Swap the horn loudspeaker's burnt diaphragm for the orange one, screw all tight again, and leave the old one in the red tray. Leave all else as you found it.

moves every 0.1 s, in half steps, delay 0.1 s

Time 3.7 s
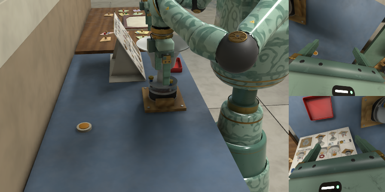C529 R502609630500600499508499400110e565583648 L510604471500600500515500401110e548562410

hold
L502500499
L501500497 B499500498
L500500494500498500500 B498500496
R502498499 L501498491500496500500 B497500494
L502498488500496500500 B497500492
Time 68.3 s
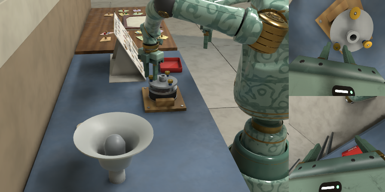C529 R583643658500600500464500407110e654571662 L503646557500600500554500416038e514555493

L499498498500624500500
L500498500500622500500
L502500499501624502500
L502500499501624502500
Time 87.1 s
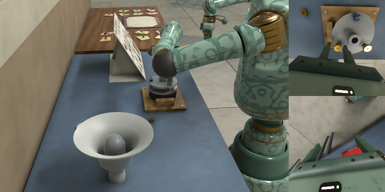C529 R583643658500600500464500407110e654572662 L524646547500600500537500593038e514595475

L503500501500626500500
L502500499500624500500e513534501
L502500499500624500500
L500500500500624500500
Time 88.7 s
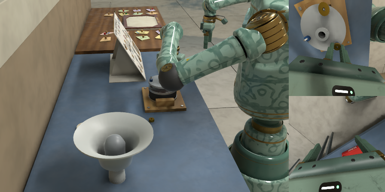C529 R583643658500600500464500407110e654571662 L524646547500600500597500476019e518605475

L498498501500374500500e487470499
L498498501500376500500
L496498501500376500500
L496498500500374500500
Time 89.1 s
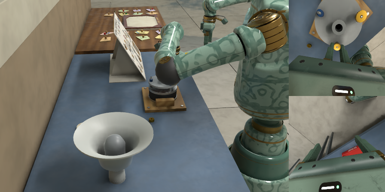C529 R584643658500600500464500407110e654572662 L525646547500600500579500561019e515599475

L494498500498374501500e489472500
L493498499498376501500
L493498499498376501500
L492498497498374501500
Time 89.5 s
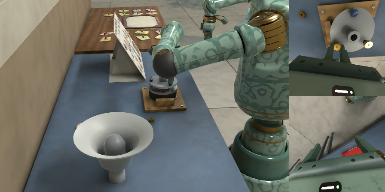C529 R584643658500600500464500407110e655572662 L525646547501600500502500600019e513593475

L492498497498374501500e493474499
L491498495498376501500
L493498494498376501500
L493498492498374501500
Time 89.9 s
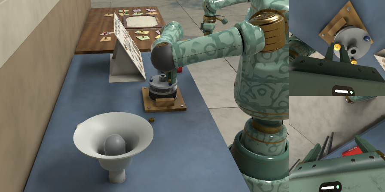C529 R584643658500600500464500407110e655572662 L525646548501600501423500564019e512587475

L494500491498374501500
L494500491497376499500
L496500491497376499500e496474501
L496500491497376499500e496476501
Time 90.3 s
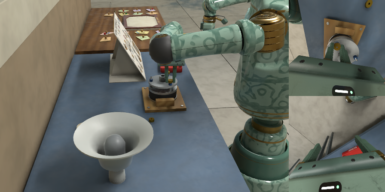C529 R583643658500600500464500407110e654572662 L524646548500600501402500479020e511581476

L498500490497376497500e497474503
L498500490497376497500e497472503
L501500491497374499500e498472505
L501500491497374499500
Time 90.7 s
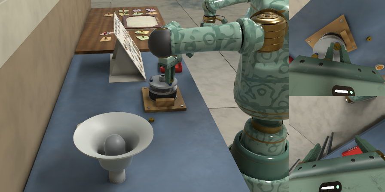C529 R583643658500600500464500407110e654572662 L524646547500600501456501410020e510576476

L501500493499376498500
L501500493499376498500
L502500495499376498500
L502500495499394498500
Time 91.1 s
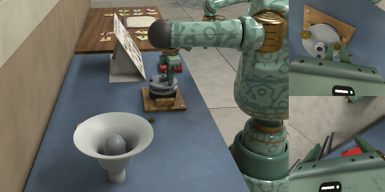C529 R583643658500600500464500407110e654572662 L524646547499600501542501409020e510570478

L501500497499440498500
hold
hold
L501500497499500498519
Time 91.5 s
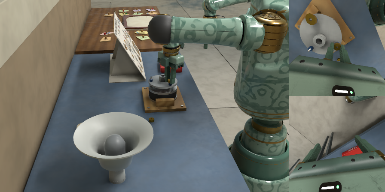C529 R583643658500600500464500407110e654572662 L524646547500600500565501424019e510568478

hold
hold
L500498500
L500498500500504500500
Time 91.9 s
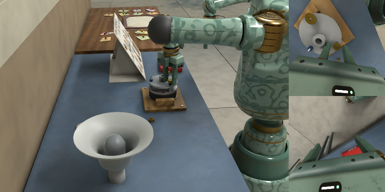C529 R583643658500600500464500407110e654572662 L524646546500600500565500424039e510568478

L500498500501540502500
L502500499501588502500
L502500499500616500500e500534494
L502500499500624500500
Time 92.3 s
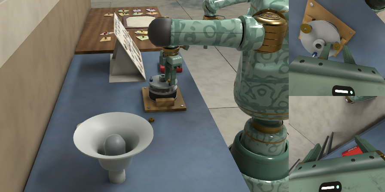C529 R583643658500600500464500407110e654572662 L524646546500600500518500402039e510571477

L500500500500624500500
L500500500500624500500
L500498500500624500500
L502498499500624500500
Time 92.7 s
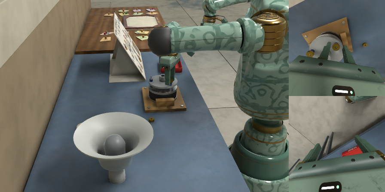C529 R583643658500600500464500407110e654572662 L524646547501600500435500424039e510577476

L502500499501624502500
L502500499501626502500
L500500500500626500500e505532496
L500498500500624500500
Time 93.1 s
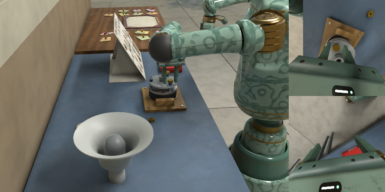C529 R583643658500600500464500407110e654572662 L524646547500600500400500505039e511583475

L499500498500624500500
L500500500501624502500
L502500499500624500500
L502498499500624500500
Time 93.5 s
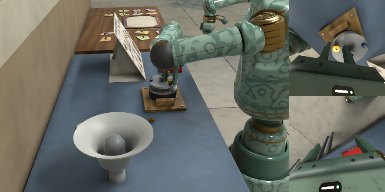C529 R583643658500600500464500407110e654572662 L524646547500600500441500581039e512588475

L500500500500624500500e508532499
L500500500501624502500
L502500499501624502500
L502498499500624500500
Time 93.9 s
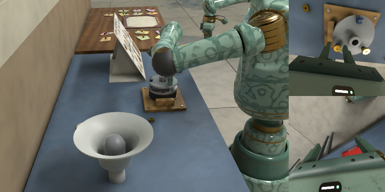C529 R583643658500600500464500407110e654572662 L524646547500600500526500596039e514594475

L500500500500624500500e511532500
L500500500500624500500
L500500500500624500500
L500498500500624500500
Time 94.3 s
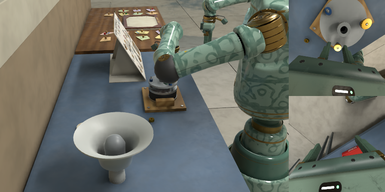C529 R583643658500600500464500407110e654572662 L524646547500600500592500540039e516600475

L500500500502626499500e516534502
L502500499502626499500
L502500499500624500500
L502500499500620500462e516532509
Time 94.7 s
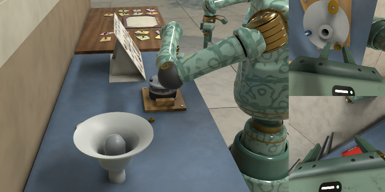C529 R583643658500600500464500407110e654571662 L524646547500600500588500453039e519606476

L500500500500584500500
L500500500500536500500
hold
L502500499500496500500
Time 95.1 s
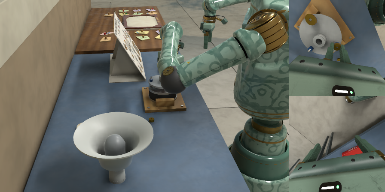C529 R583643658500600500464500407110e654572662 L524646547500600500564500423020e521610477

L502500499500460500500
L502500499500412500500
L500500500500382500500
L500500500498376501500e485472495
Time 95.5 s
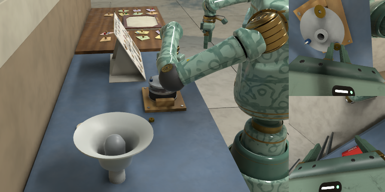C529 R583643658500600500464500407110e654571662 L524646547500600500594500466020e518605475

L498500501498376501500
L498500501500376500500
L497498499501376502500
L496498500498376501500e490472497
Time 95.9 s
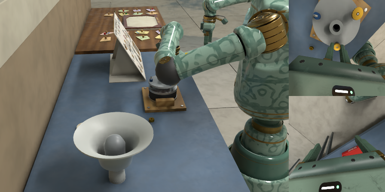C529 R584643658500600500464500407110e654572662 L525646547500600500586500552020e515599475

L496498500498374501500
L493498499499374503500
L493498499499374503500
L492498497499376503500e491474499
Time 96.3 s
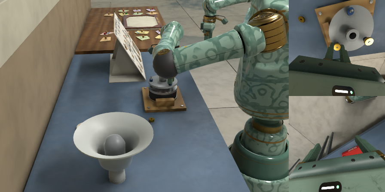C529 R584643658500600500464500407110e655571662 L525646547501600500513500599020e514593475

L492498497498376501500
L491498495498376501500
L493498494498374501500
L493498494496374501500
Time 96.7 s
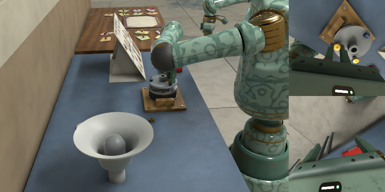C529 R584643658500600500464500407110e655572662 L525646548501600501430500572020e512588475

L493498492496376500500e494474502
L494498491497376499500
L494498491498374501500
L496500491497374499500
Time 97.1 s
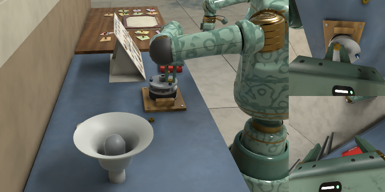C529 R583643658500600500464500407110e654572662 L524646548500600501400500490020e511582475

L496500491497376499500
L499500492497376499500
L499500492497376499500e499474503
L499500492497376499500e499476503
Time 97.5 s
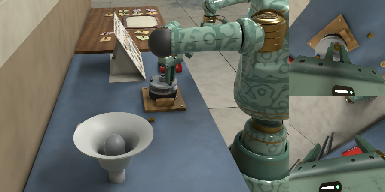C529 R583643658500600500464500407110e654571662 L524646547500600501446501416020e510576476

L500500494499376498500e499474503
L500500494499376498500
L500500494499376498500
L500500496499378498500
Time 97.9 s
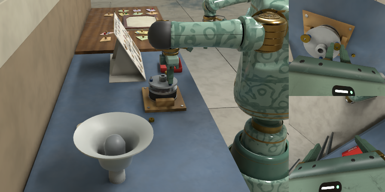C529 R583643658500600500464500407110e654572662 L524646547499600501532501405020e510570478

L500500496499416498500
L501500497499464498500
hold
hold
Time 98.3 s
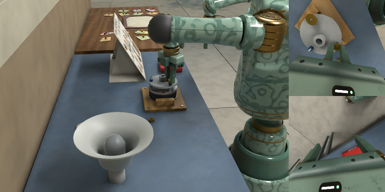C529 R583643658500600500464500407110e654572662 L524646547500600501565501424020e510567478

L499500498500500500519
hold
hold
hold
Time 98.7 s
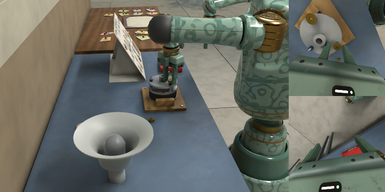C529 R583643658500600500464500407110e654571662 L524646546500600501565501424039e510567478

L502498499500504500500
L502498499500540500500
L502498499500588500500
L500500500500616500500e499532492
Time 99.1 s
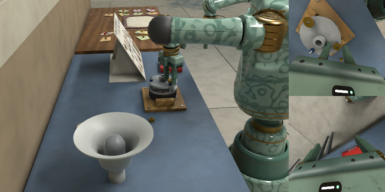C529 R583643658500600500464500407110e654571662 L524646546500600501539501408039e510569478

L500500500500624500500
L500500500501624502500
L500498500501624502500
L502498499500624500500
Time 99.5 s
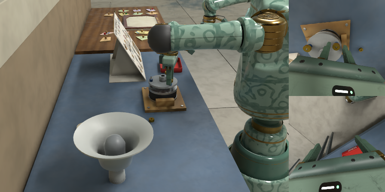C529 R583643658500600500464500407110e654572662 L524646547500600501453501412039e510575476

L502500499500624500500
L499500498501624502500e503532492
L499500498501626502500
L502500499500626500500
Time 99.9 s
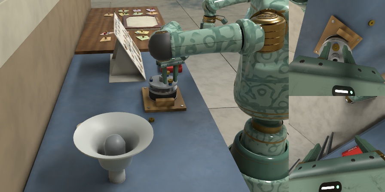C529 R583643658500600500464500407110e654571662 L524646547500600500402500482039e511581475

L502500499498624501500
L500498500501624502500
L500500500501624502500e506532498
L502500499500624500500
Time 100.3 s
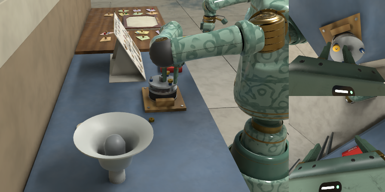C529 R583643658500600500464500407110e654572662 L524646547500600500425500566039e512587475

L502500499500624500500
L500498500500624500500
L500500500501624502500
L500500500501624502500e511532500
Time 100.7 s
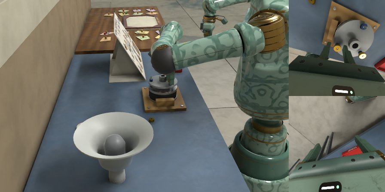C529 R583643658500600500464500407110e654572662 L524646547500600500504500600039e513592475

L502500499500624500500
L502500499500624500500
L500500500500624500500
L500500500500624500500e512532502
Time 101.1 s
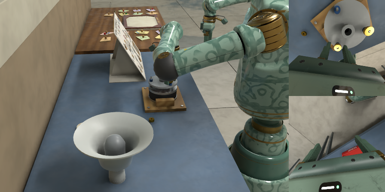C529 R583643658500600500464500407110e654571662 L524646547500600500581500559039e515598475

L500498500500624500500
L502500499500624500500
L502500499502624499500
L502500499502624499500e517536504
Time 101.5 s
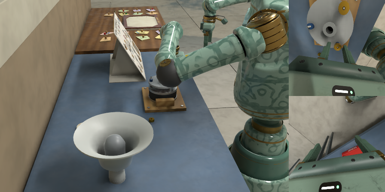C529 R583643658500600500464500407110e654572662 L524646547500600500597500474039e518604475

L500500500500622500462
L500500500500584500500
L500498500500536500500
hold
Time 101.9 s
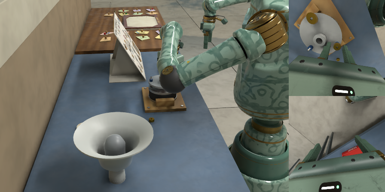C529 R583643658500600500464500407110e654572662 L524646547500600500565500424039e520609476

L502500499
hold
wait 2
L502500499500498500500
L502500499500460500500
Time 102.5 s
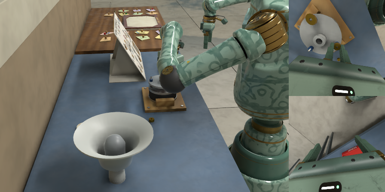C529 R583643658500600500464500407110e654572662 L524646547500600500565500424019e520609476

L502500499500412500500e491480495
L500500500500384500500
L500500500500376500500
L500500500498376501500e486472497
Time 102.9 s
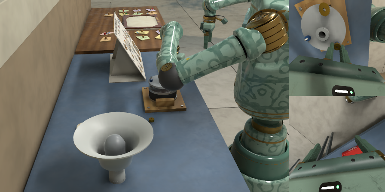C529 R583643658500600500464500407110e654571662 L524646547500600500597500476019e518603475

L498500501498376501500
L498500501500376500500
L496500500500374500500
L496500500498374501500e489472500
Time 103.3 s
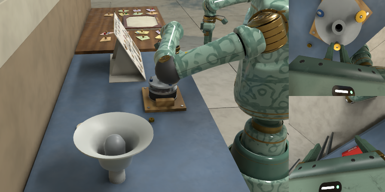C529 R584643658500600500464500407110e654572662 L525646547500600500579500561019e515597475

L493500499498374501500
L493500499498376501500
L492500497499376503500
L492500497499376503500e494474500
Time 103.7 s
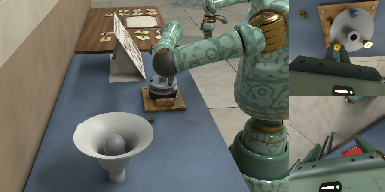C529 R584643658500600500464500407110e655572662 L525646547501600500502500600019e513591475

L491500495498374501500
L493500494498374501500
L493500494498376501500
L493500492496376500500
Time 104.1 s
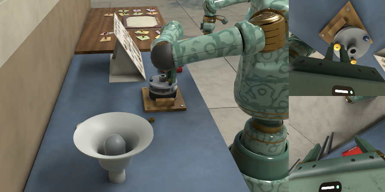C529 R584643658500600500464500407110e655571662 L525646548500600501423500563019e512586475

L494500491497376499500e495472504
L494500491497374499500e496476501
L496500491497376499500e496476501
L496500491497376499500e497472503
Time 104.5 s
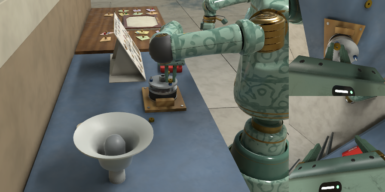C529 R583643658500600500464500407110e654572662 L524646548500600501402501479020e511580476

L499500492497376499500e497470503
L499500492497376499500e498472505
L501500491497376499500
L501498493499376498500
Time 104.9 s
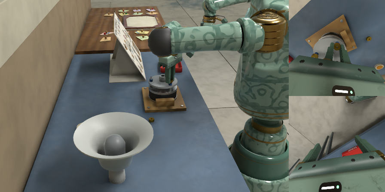C529 R583643658500600500464500407110e654572662 L524646547499600501455501411020e510574477

L501494493499376496500
L502492495499376496500
L500486496499378498500
L501486497500416500500
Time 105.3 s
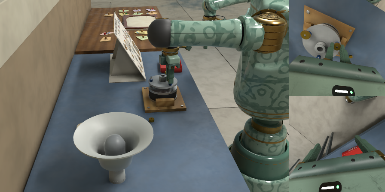C529 R583643658500600500464500407110e654572662 L524646547500600500542500409020e510567478

L502488499500464500500
hold
hold
L499500498500500500500
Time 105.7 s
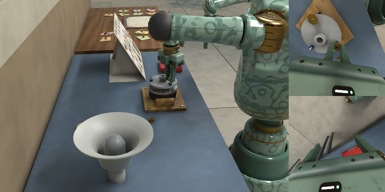C529 R583643658500600500464500407110e654572662 L524644547500600500565500424019e511565478

hold
L502492499
L502478499
L500462496500512500500e501488491
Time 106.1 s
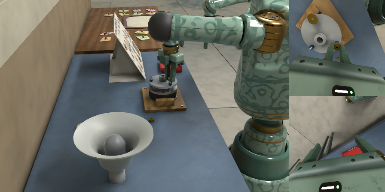C529 R583643658500600500464500407110e654572662 L524643546500600500565500424019e511564478

L497452482500540500500e501488476
L493452462500570500500
L490466437500594500500
L488484416500606500500
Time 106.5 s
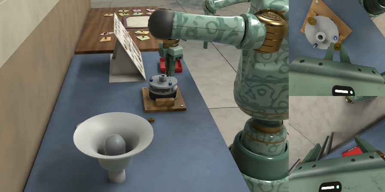C529 R583643658500600500464500407110e654572662 L523634541500600501534501406019e511563468

L484498407498612501500
L484512412498612501500
L488530427498612501500
L492548443498612501500
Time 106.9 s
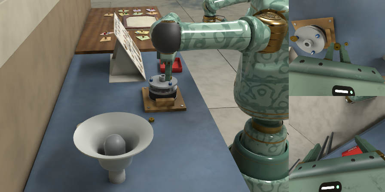C529 R583643658500600500464500407110e654572662 L520635523500600500456501410019e514570449

L494562457500612500500
L494572468500612500500
L496580478501612502500
L498584484501612502500
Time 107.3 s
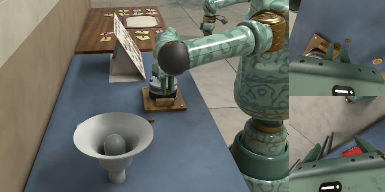C529 R583643658500600500464500407110e654572662 L518648515501600500405501470019e518582443

L497588488501610502500
L499582492501596502500
L501564497501570502500
L500544500500542500500
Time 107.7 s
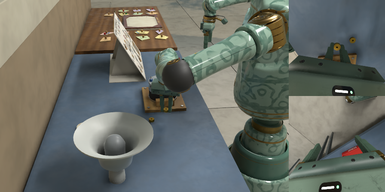C529 R583643658500600500464500407110e654572662 L518666513501600500409501541019e521593443

L500532500500518500500
L500526500
L502524499
L500518500
